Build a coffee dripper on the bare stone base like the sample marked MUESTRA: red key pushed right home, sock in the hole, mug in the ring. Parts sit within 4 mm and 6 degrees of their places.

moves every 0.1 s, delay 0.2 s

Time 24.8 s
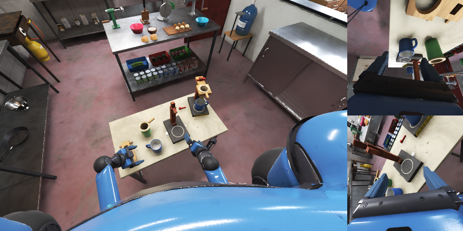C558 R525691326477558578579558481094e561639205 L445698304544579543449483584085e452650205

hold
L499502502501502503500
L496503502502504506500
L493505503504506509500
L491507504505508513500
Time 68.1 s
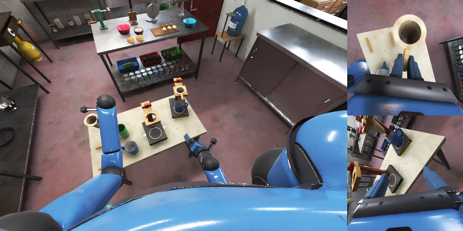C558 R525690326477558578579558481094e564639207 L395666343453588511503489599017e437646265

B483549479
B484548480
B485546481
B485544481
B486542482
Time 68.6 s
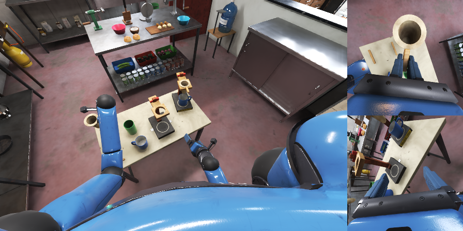C558 R525690326477557579579558481094e564639207 L395666343453588511503489599017e437646265

B487540483
B488537485
B488534486
B489531487
B491527488
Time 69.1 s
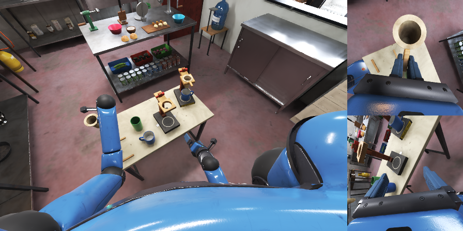C558 R525690326477557579579558481094e563639207 L395666343453588511503489599017e437646265

B492523490
L501500501 B493520492
B495516493
B496512495
B497508497
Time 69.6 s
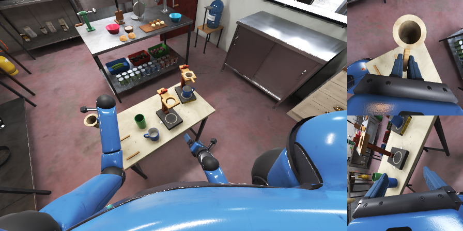C558 R525690326477557579579558481094e562639206 L395666343453588511503489599017e436646264

hold
hold
hold
hold
hold
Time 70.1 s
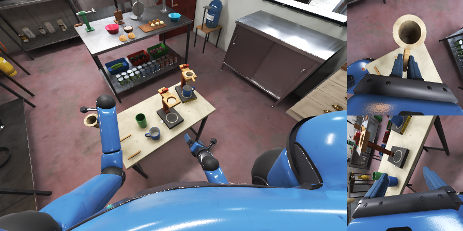C558 R525690326477557579579558481094e561639206 L395667343453588511503489599017e436646264

hold
L507499503499502500500
L518498508498505500500
L532497515497509499500
L542496521496512499500
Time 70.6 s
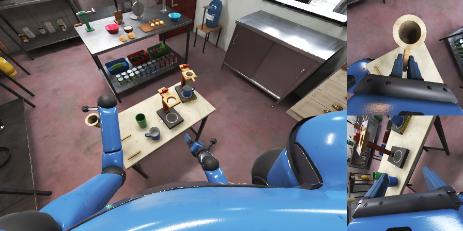C558 R525690326477557579579558481094e561639205 L396666343454588511504490599017e436646264

L547494523497513499500
L549494522497513499500
L549493521498513499500
L548491521499513500500
L549490520499513500500
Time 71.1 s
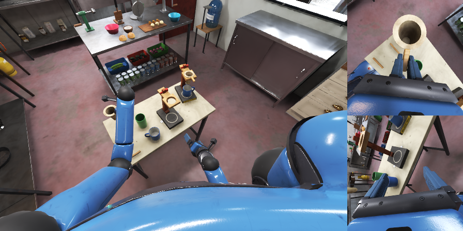C558 R525690326477558578579558481094e561639205 L418664354457589515525496597017e442643271

L550490520499513500500
L550489518500513500500
L549487517500512500500
L549484515499512500500
L549482512499512500500
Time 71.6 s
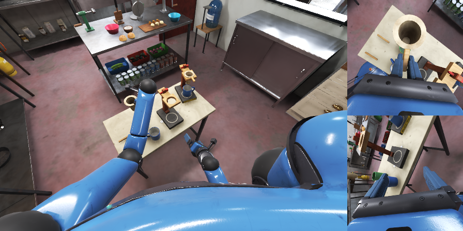C558 R525690326477558578579558481094e561639205 L449658366462589524551498586017e453637279

L549482510500511500500
L550482510500511500500
L551484509499511500500
L552488508499511500500
L552494506499511499500
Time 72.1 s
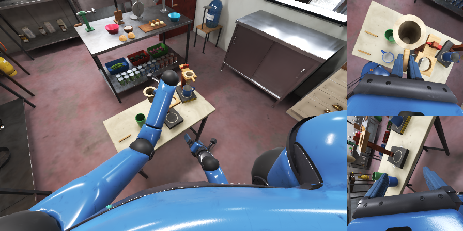C558 R525690326477558579579558481094e561639205 L476649373467589530568500573017e465628286

L550501504498510499500
L538511502499508499500
L523520500500505498500
L510529499500503498500
L502532499
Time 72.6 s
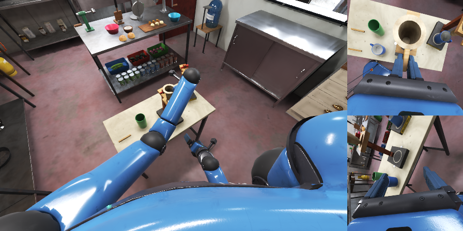C558 R525690326477557578579558481094e561639205 L500649375473590533579502561017e477619290

L499529499
L499523500
L500514500
L500507500
hold
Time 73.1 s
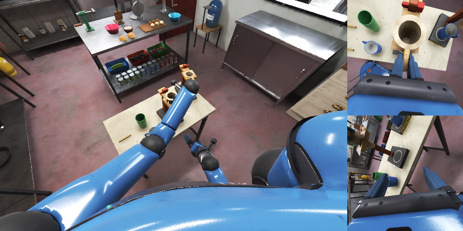C558 R525690326477558578579558481094e561639205 L503665375475591533581500559017e477622287

L499500499
hold
hold
L499508499
L499515499501500501500
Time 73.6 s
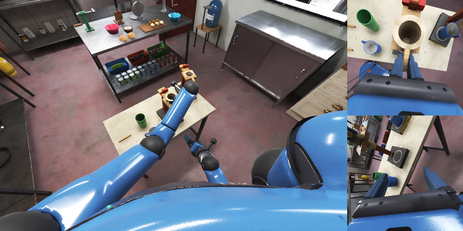C558 R525690326477558578579558481094e561639205 L503666375476591534581500559017e477622287

L499517499
L500515500
L500511500
L500506500
hold
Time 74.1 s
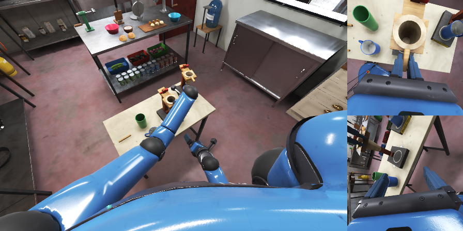C558 R525690326477558578579558481094e561639205 L502674375475590534581501559017e476624286

hold
hold
L500499500500500500529
hold
hold
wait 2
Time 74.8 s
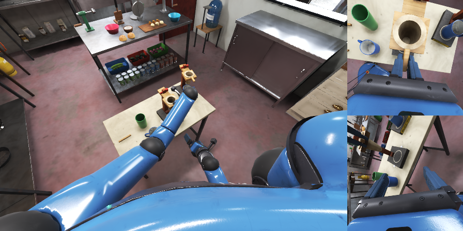C558 R525690326477558578579558481094e561639205 L502674375475590534581500559023e476624286

hold
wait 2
L503492496
L505482493
L507472490
L508465488
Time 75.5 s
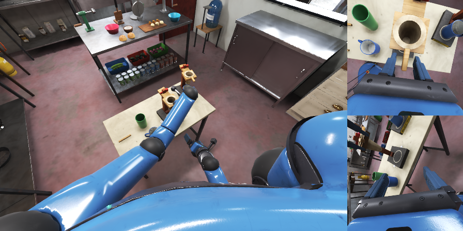C558 R525690326477558578579558481094e561639205 L502674375475590534581500559046e476624285

L507462489
L505464492
L504473496
L502483498
L501491499
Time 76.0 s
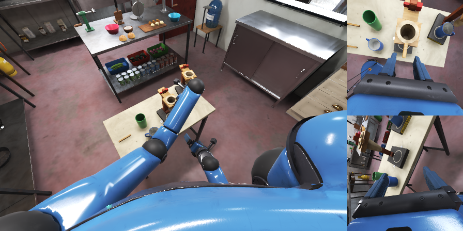C558 R525690326477557579579558481094e561639205 L506655369475590535581500559046e479624284

hold
hold
hold
B501500504
B505501515
B511502531
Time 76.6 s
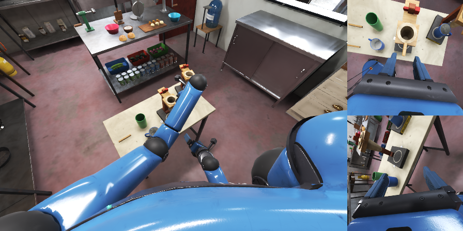C558 R525690326477558578579558481094e561639205 L507650368475590534581500559046e480622285

B516503546
B520503557
B523504564
B523505567
B522505565
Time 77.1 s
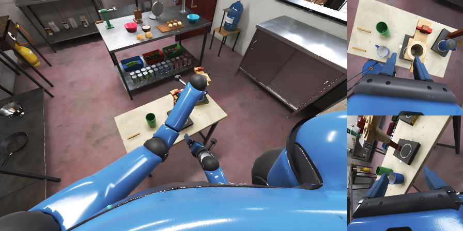C558 R525690327477557579579558481094e560639209 L507650369474590535581500559046e477622287

B519504558
B516503548
B511502534
B506501518
hold
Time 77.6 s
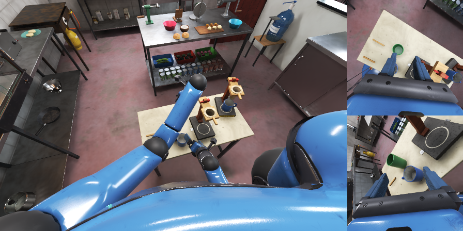C558 R525690326477558578580558481094e562639205 L507650368475591534581500559046e480622284

L502499498
hold
hold
hold
hold
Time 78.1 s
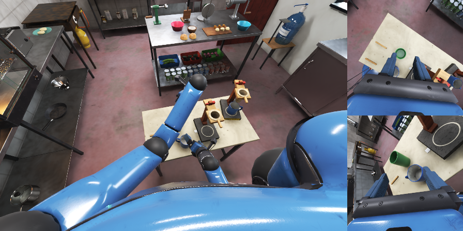C558 R525690326477558578579558481094e561639205 L507650368475590534581500559046e480622285

hold
hold
hold
R498502500502499498500
R494506501505497496500
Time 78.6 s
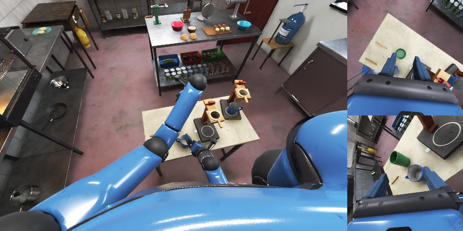C558 R525690326477558578579558481094e561639205 L507650368475590534581500559046e480622285

R490510502508495494500
R487512502510493492500
R486512502511492492500
R487511503512491493500
R488510504511490493500
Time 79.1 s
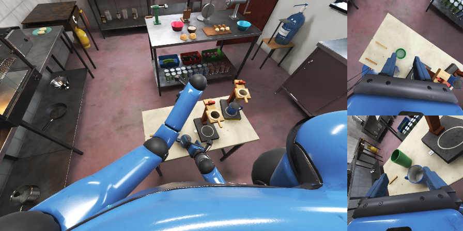C558 R521694327476551583585552493094e567640209 L507650368475590534581500559046e480622285

R489509504510491494500
R490508504510489494500
R489509505509487493500
R490507507507487493500
R492505508505488494500
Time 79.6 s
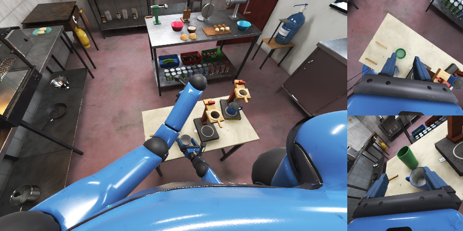C558 R515700329465536586590539520094e565643213 L507650368475590534581500559046e480622285

R493505507503487494500
R494505509502486493500
R496505510501484492500
R499505511501483492500
R502504511500482492500
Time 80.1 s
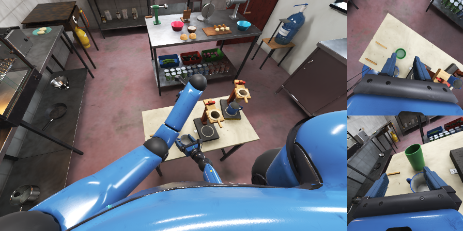C558 R510703334449533579586525545094e554647218 L507650368475590534581500559046e480622285

R505504508500482493500
R508504505500483493500
R512504501501482494500
R516505496501482494500
R520506492501482494500
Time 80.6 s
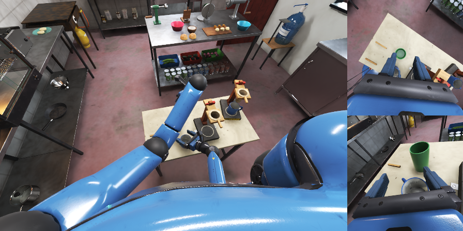C558 R512706338431541559569513571094e544651230 L507650368475590534581500559046e480622285

R522508489502482495500
R521513489503483495500
R517516491503484495500
R512516495502487497500
R507513497501491498500
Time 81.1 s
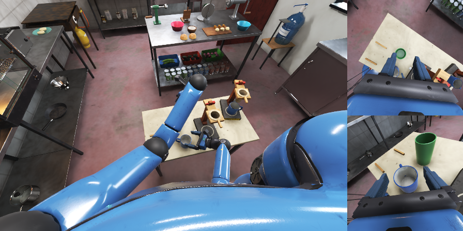C558 R522709335420547538545505589094e544653244 L507650368475590534581500559046e480622285

R503508498501495498500
R501504499
R500501500500499499500
R500500500
hold
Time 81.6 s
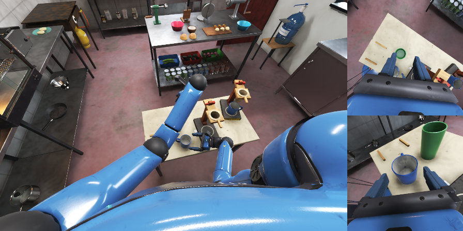C558 R527716332417550525529500596094e546654251 L507650368475590534581500559046e480622285

hold
R494506502
R487512504
R482516505
R480518505
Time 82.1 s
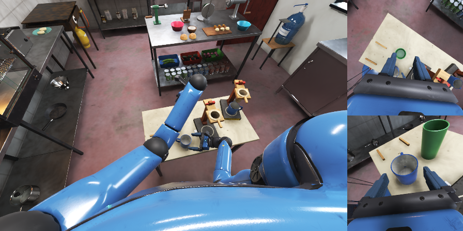C558 R525719333417550524528500596094e547654252 L507650368475590534581500559046e480622285

R481517505
R485514505500500500460
R490509503500500500460
R495504501500500500460
hold
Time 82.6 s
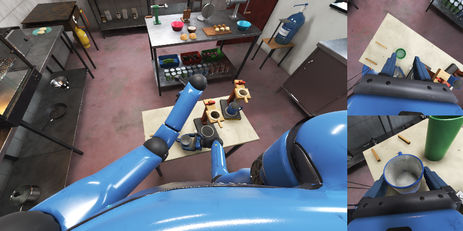C558 R516727336417550524528500596094e548654257 L507650368475590534581500559046e480622285

R500500500
R500500500500500500460
R500500500500500500490
R500500500500500500490
R500500500500500500490
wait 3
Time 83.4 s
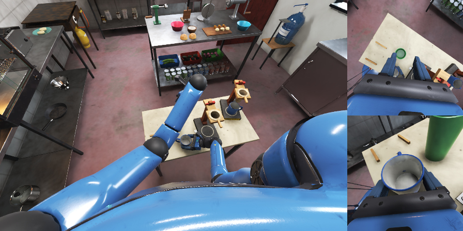C558 R515728336417550524528500596081e548654258 L507650368475590534581500559046e480622285

hold
R500493500
R501487500500501500500
R503484503500506500500
R505484505500511501500
R506488507501515501500
R506495508502518501500
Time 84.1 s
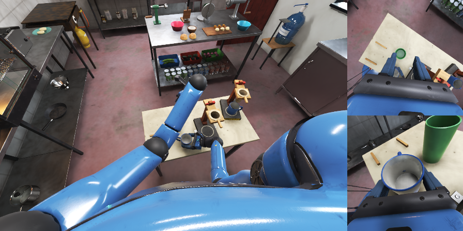C558 R516723337419550529534501594081e547654253 L507650368475590534581500559046e480622285

R506498507502519501500
R506499507501519501500
R506499507501519501500
R506499507502519501500
R506498507502519501500
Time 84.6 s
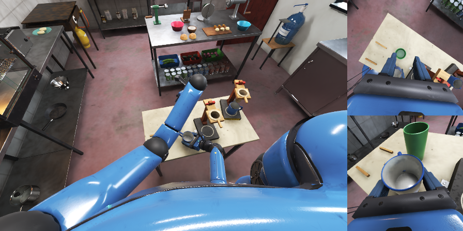C558 R519721342432548556563500577081e544653242 L507650368475590534581500559046e480622285

R505498507502519501500
R505499507502519501500
R507498508502518501500
R508498507502518501500
R508497507502519501500
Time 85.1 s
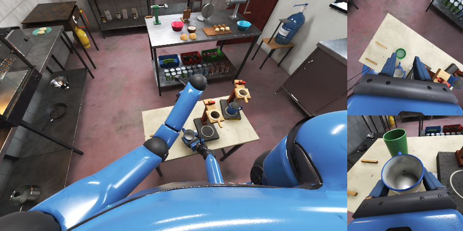C558 R522720346456545578587499550081e546652233 L507650368475590534581500559046e480622285

R508497506501519501500
R509497506500519501500
R510496506500519500500
R510495506500519500500
R509495505499518501500
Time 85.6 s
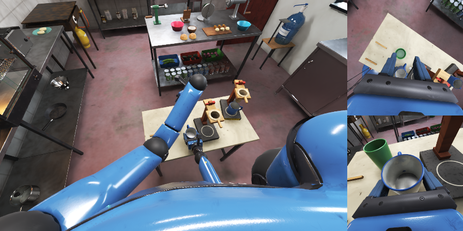C558 R527719350486543589599500515081e552651231 L507650368475590534581500559046e480622285

R508495505499518501500
R508495505499519500500
R508495505499519500500
R508495505498519500500
R508495505498519501500
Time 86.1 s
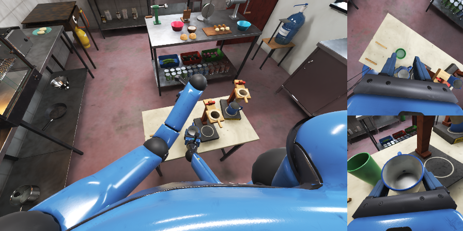C558 R532717352518545588598501480081e554652237 L507650368475590534581500559046e480622285

R508495505499519501500
R508496504499519500500
R509497504499519500500
R510496504499518500500
R510497503499518500500
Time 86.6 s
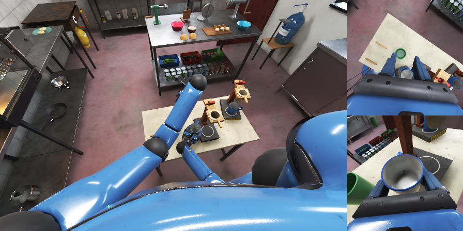C558 R536715355544548576586501449081e549654249 L507650368475590534581500559046e480622285

R511498502499519500500
R512498502499519500500
R512499502500519500500
R513500502500519500500
R514501502500519501500
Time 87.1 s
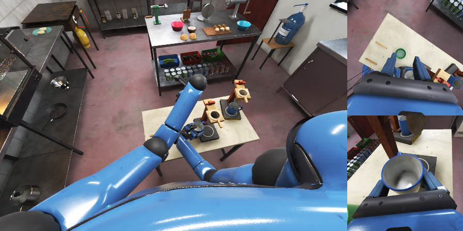C558 R543714357570549552560500420081e541653262 L507650368475590534581500559046e480622285

R516502501500519501500
R518503500499518500500
R520503499499517500500
R522504499500516501500
R522505500500510501500
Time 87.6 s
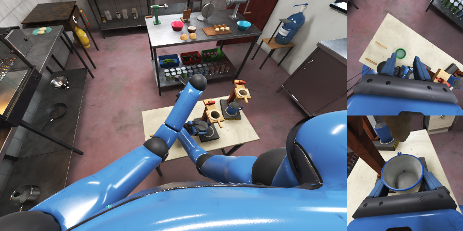C558 R552715357584549524528500404081e534649278 L507650368475590534581500559046e480622285

R520505501500505500500
R513504500
R506501500
hold
R500499500
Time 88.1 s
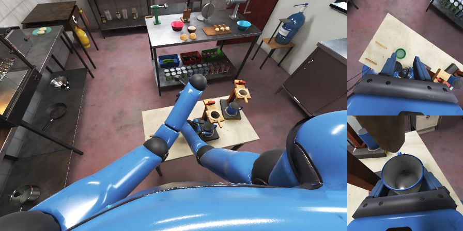C558 R562718357586550512514500401081e534646286 L507650368475590534581500559046e480622285

hold
hold
R505502502
R509505503500499500500
R508505502
R503503501
